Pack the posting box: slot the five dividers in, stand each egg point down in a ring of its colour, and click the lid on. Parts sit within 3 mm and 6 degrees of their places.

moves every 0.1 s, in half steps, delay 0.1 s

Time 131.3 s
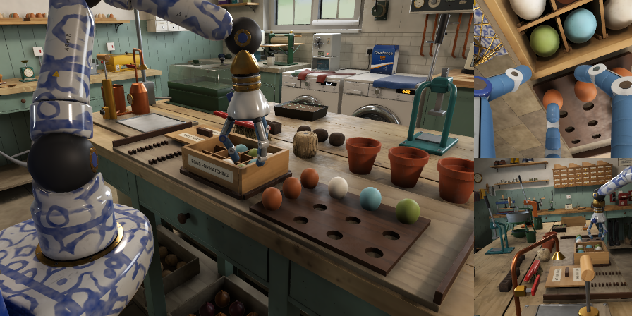C521 R509569424503600501600497494058t500463647i532518647m468518647e434480427

R536530436497492506500
R518522468
R506508487
hold
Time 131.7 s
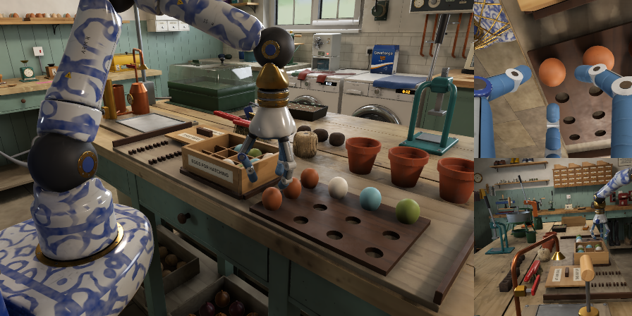C521 R516573412500600500600500499058t500463647i532518647m468518647e442482427

hold
R499518501t500503500i498499500m503498500
R497536500t500505500i496497500m505497500
R499540499t500505500
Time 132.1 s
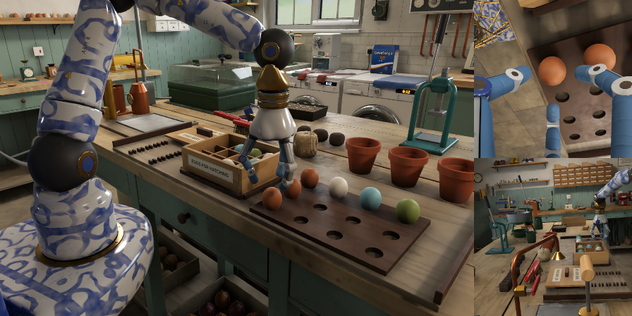C521 R516576412500600500600500499055t500465647i531518647m469518647e443482428

R499534499t500505500i496498500m505497500
R500520500t500505500i496498500m505497500
Rt500505500i496498500m505497500
Rt500505500i496498500m505497500
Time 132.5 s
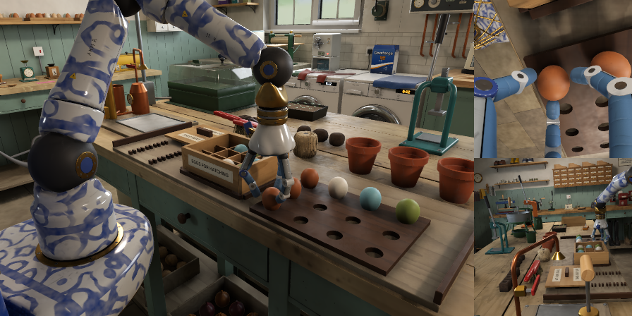C521 R516582412500600500600500499042t500471647i526515647m475514647e445484429

Rt500505500i496498500m505497500
Rt500505500i496498500m501500500
Rt500500499i496498500
Rt500500499i498499500m500500499
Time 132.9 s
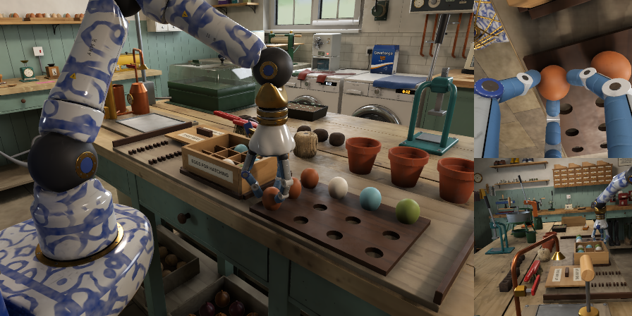C521 R516581412500600500600500499035t500476647i522513647m478513647e445484429

Rt500505498i497497498m507495497
Rt500506499i496497498m508495497
hold
Rm506496498
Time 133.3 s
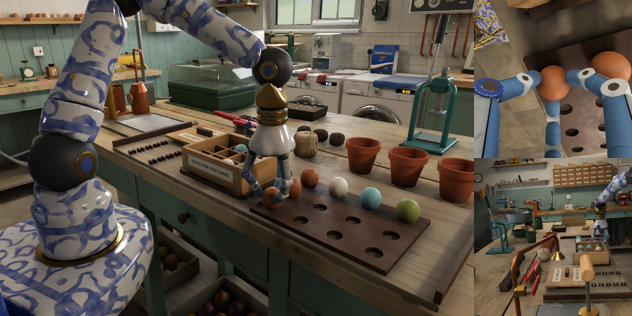C521 R516581412500600500600500499033t500476647i522512646m479513647e445484429

hold
Ri495498498
hold
hold
R497476503
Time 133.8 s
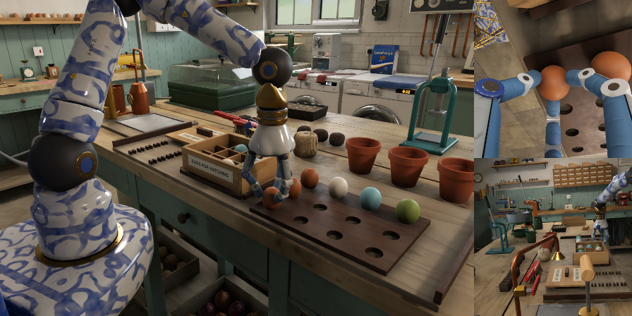C521 R516581412500600500600500499033t500476647i521512646m478513647e445484429

R493448510
R475426534500502500500e445480486
R458418562500506500500e426478487
R442422582500508500500t500506498i495497498m507495498e417482488
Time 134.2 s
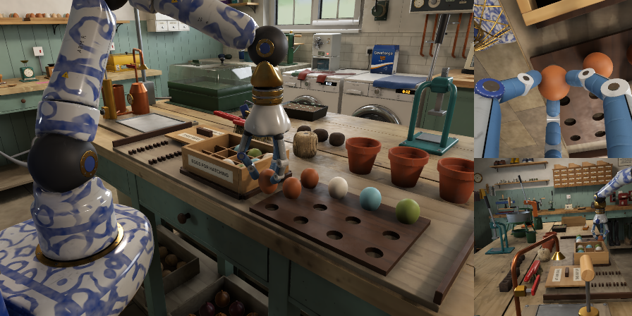C521 R511568419501600500600499497033t500476647i521513646m478513647e434480426

R436428590501510501500i494497497m508494497e420488493
R432436594501510501500t500507498e424498504
R428444599500510503500e427508518
R425462602500508503500i494496498e431516526
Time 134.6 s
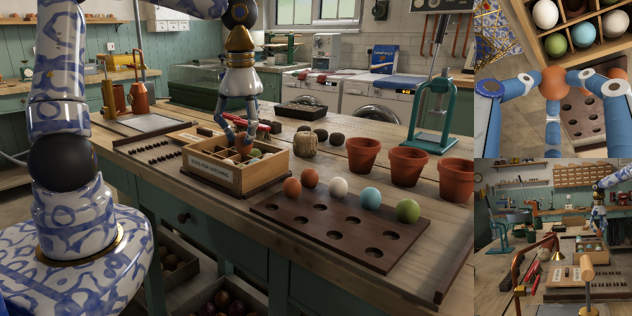C521 R497555437500600500600500490033t500476647i521513646m479512647e418479426

R426486600503508503500e438522530
R437532586503510503500e454524534
R451572566501510501500
R471586538
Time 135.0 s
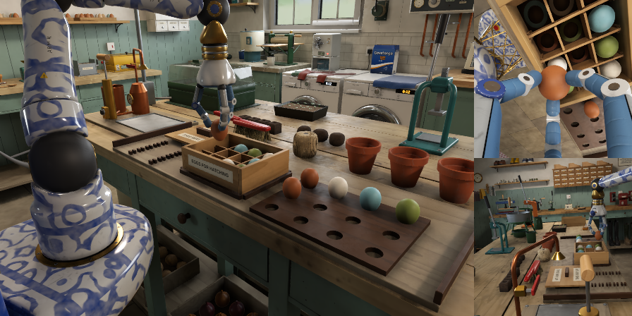C521 R484559455499600501599501484033t500476647i521512646m479512647e407484433

R487572518501504501500
R497540503
R500514500
hold
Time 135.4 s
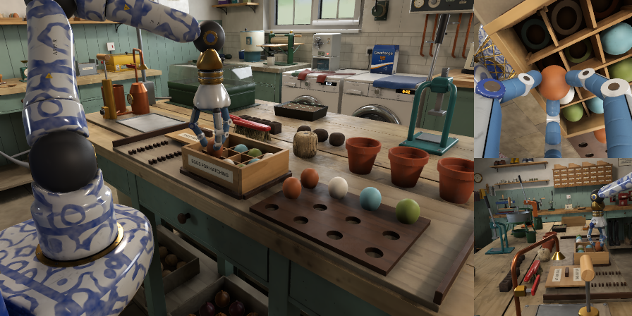C521 R482569457499600501598501482033t500476647i521512646m479512647e407485436

R500500500
R501502499
R499518499500500503500
R496534499
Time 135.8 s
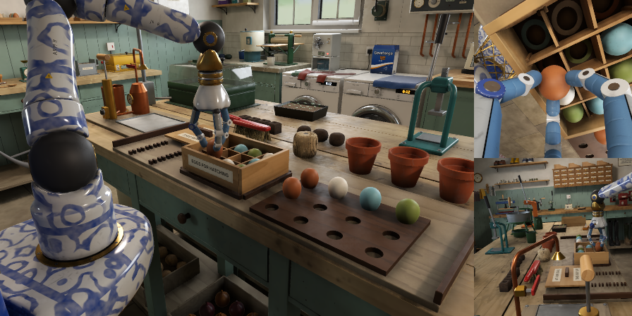C521 R482571457498600502598502482033t500476647i521512646m479512647e408485436

R496536499500500503500
R497528500
R499516499
hold
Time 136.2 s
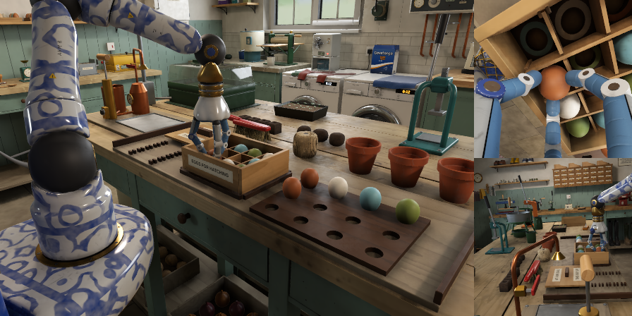C521 R481577457497600502598503482033t500476647i521512646m479512647e410486438

hold
hold
Rt500504498i496498499m505497498
Rt500501499i499499499m502499499
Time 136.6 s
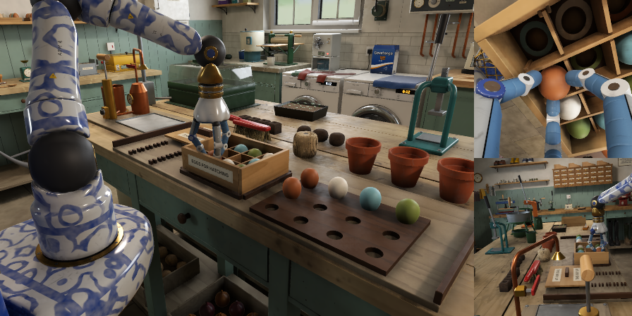C521 R481577457497600502598503482033t500476647i521513646m479513647e409486438

Rt500499500i501500500m499500500
Rt500499500i501501500m499501500
Rt500498500i501501500m498501500
Rt500497500i502502500m497502500
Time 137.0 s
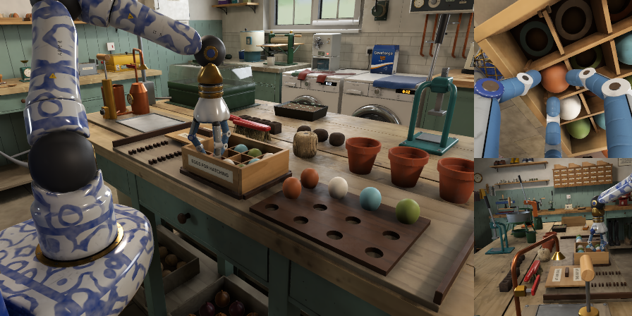C521 R481577457497600502598503482035t500475647i523513646m478513647e409486438

Ri501500500
Ri499500500m497502500
Ri499499500
Rm497502501
R500498500m497501501
R500486500m497501501
R500472500
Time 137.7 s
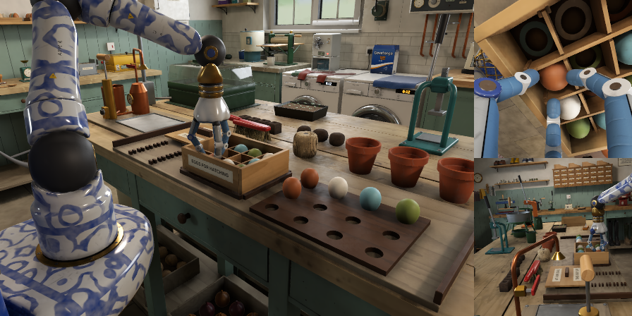C521 R481576457497600501598503482039t500473647i523513646m475515647e409486437

R500466500t500499500m500499500
R500470500i501500500m502499500
R500482500t500500499
Rm502499499
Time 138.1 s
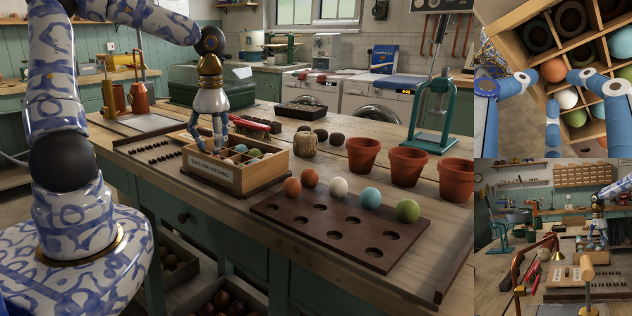C521 R481570457497600502598503482040t500472647i523513646m475514647e408485435

Rt500501500i500501500
hold
hold
hold
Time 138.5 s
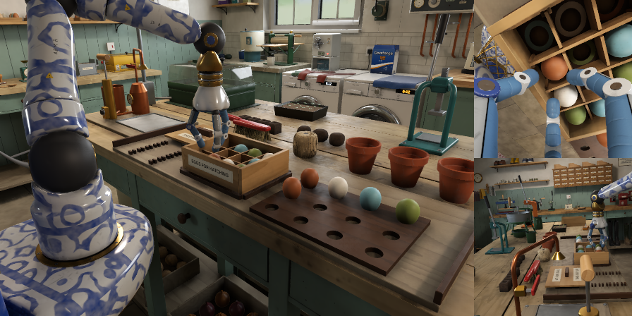C521 R481570457497600502598503482038t500473647i523514646m477514646e408485435

hold
R515510513493500499500
R530522527484500499500
R536530532480500501500
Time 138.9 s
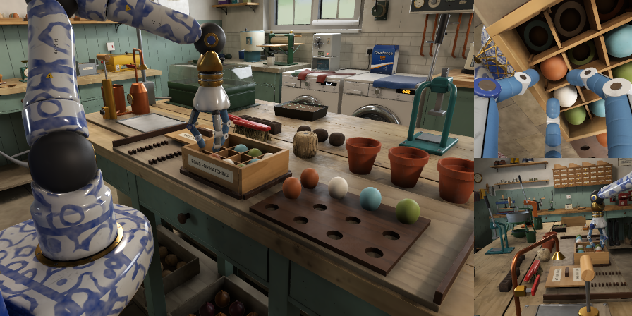C521 R483571458498600498598502482038t500473647i523514646m477514646e411488441

R531528525483500501500
R519520515492500500500
R507512504497500500500
R500506497
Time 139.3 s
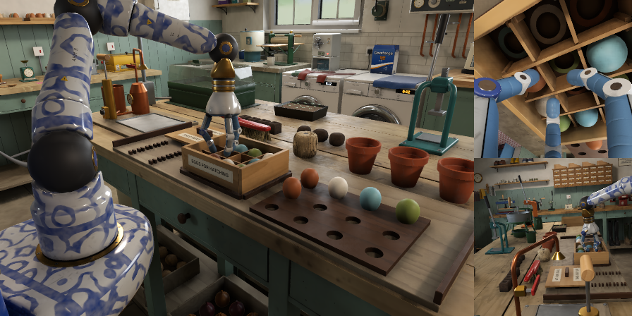C521 R488576463497599488598501482038t500473647i523514646m477514646e416494449

R498504493e495502503
R498500490
R499496486
R499496483
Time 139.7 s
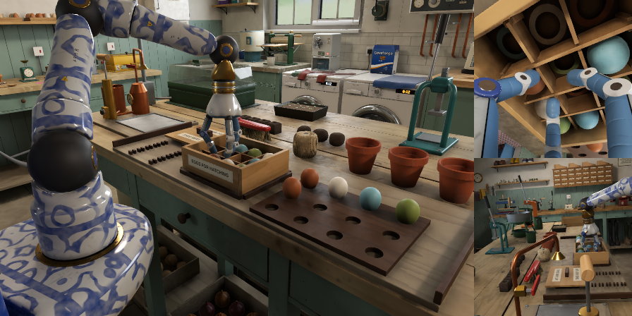C521 R488576462497599488598501482038t500474646i523514646m477514646e415493448

R498496482t500499500
R496498483
R499498486t500498500
Rt500498501
